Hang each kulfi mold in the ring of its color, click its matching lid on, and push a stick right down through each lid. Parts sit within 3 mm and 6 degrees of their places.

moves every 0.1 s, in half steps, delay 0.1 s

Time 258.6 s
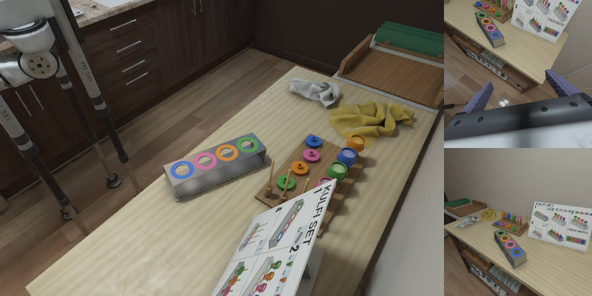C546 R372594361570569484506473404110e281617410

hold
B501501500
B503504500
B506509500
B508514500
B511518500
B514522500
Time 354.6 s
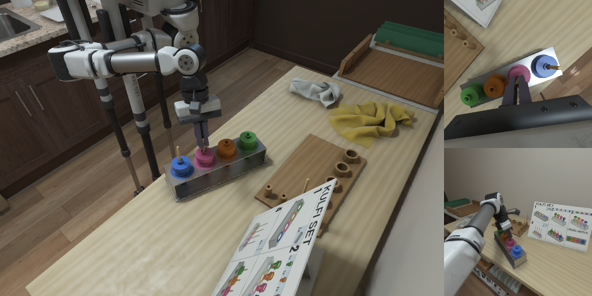C546 R487640390509596473405500470018e396596430

hold
R500494500
R500472500
R502444498
R514416494500498500500
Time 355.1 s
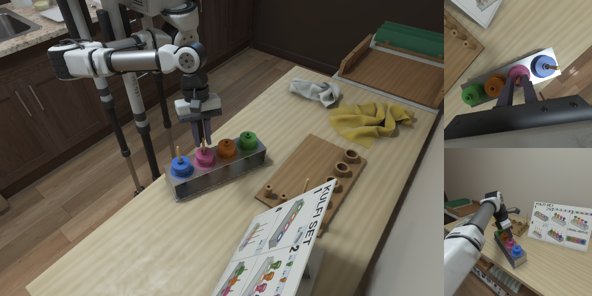C546 R487634390508596473405500470020e397593430

R532404486
R560418471500494500500
R581442459500492500500
R597470451500490498500
R603488448500490498503
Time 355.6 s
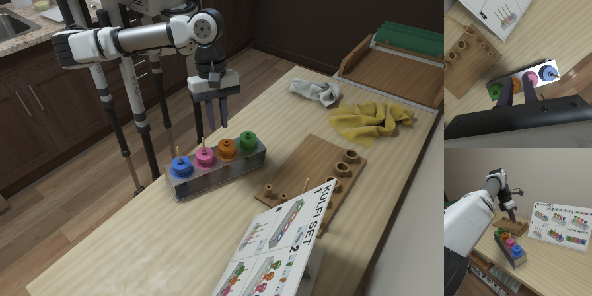C546 R503616382510596474406500465020e413581419

R605504446500490498500
R605512446498490500500e597504447
R603518446498490500500
R603522446498490498500
R603526444498490498500
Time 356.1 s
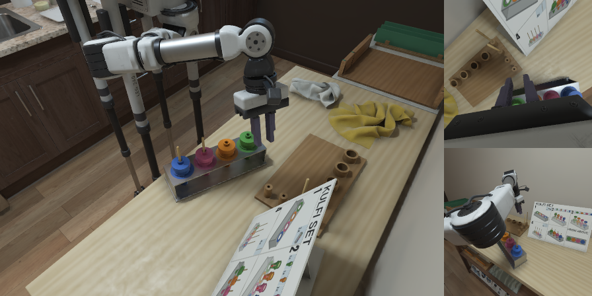C546 R530619368512596475410500457023e438581406

R599528449498490498500
R581530457498492498500
R558532469500494500500
R530522482
hold
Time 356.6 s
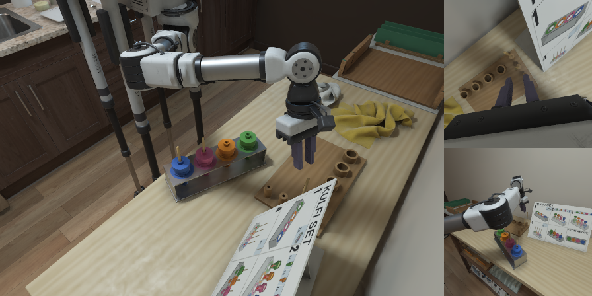C546 R548626358513596476413500451023e456584401

R500502498498500498500
R498500500
hold
R500504500
R502520496
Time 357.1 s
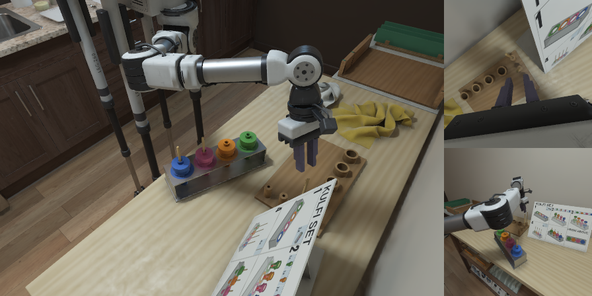C546 R548626358514596475413500451023e455585401

R504538490
R506552486
R508556486
R506546488
R506532490
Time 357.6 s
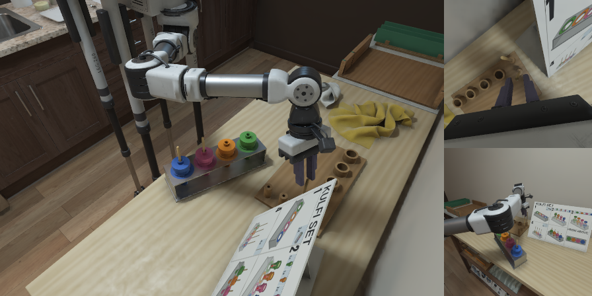C546 R550638355514596475413500451023e457590400

R502516496
hold
hold
R500500500500500500477
hold
hold
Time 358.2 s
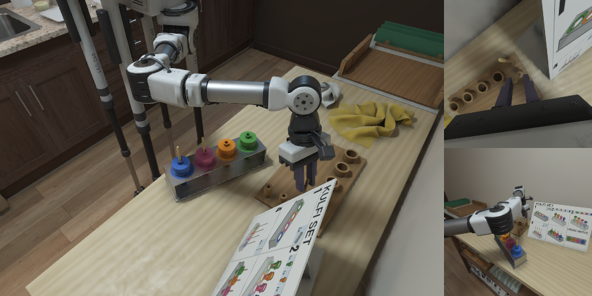C546 R550640355514596475413500451021e457592399

hold
hold
hold
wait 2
R500478500
R500454500
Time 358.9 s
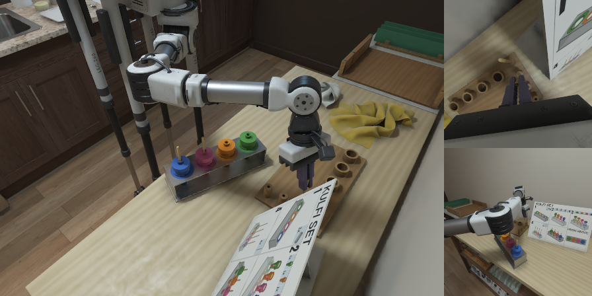C546 R550639355514596475413500451006e457591400

R500438500
R496434504
R482436518
R463440537500502500500
R443450555
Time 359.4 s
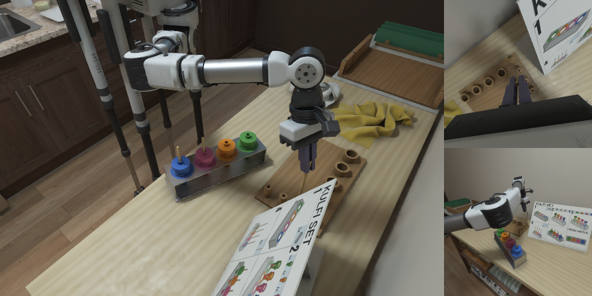C546 R546623358514596474413500452006e454583402

R431460565500502500500e426482517
R425468569500504502500e422486521
R423472571
R423476573502504502500
R423476573
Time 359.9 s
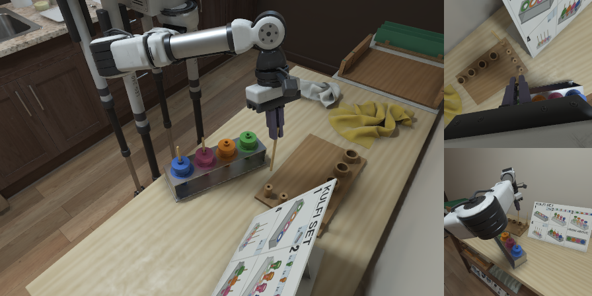C546 R528614376513595473411500454006e434578408

R423478573502504500500
R423480573
R423482573502502502500
R425486571502504502500
R437496559
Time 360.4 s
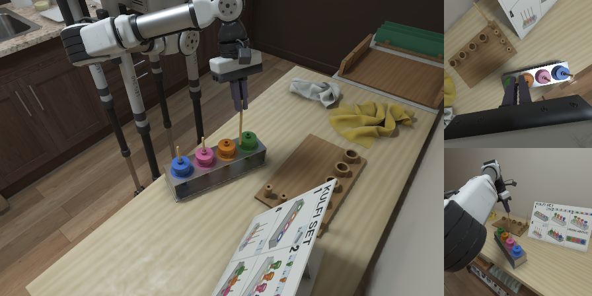C546 R509608395513596473410500456006e415576419

R455506543
R476508522
R492504508
hold
hold
R502512494
